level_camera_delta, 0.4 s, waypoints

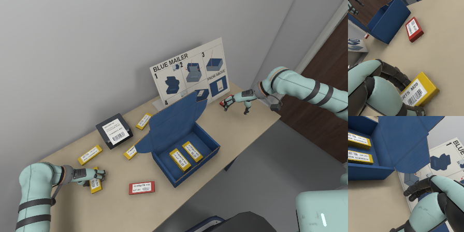R 255 542 431, 0 100 0, -96 0 29, 68, tips 13 -1 105, 18 79 106, 3 79 105. L -319 681 183, 1 100 0, -91 1 -41, 38, tips 13 -12 105, 18 -62 106, 3 -64 105. Base. Camera 695, -1 80 60, 100 1 0

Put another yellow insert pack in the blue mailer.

R500500500500500500501i500500500m500500500 L500500500500500500483t501482497i499510498m500507499 B500500500
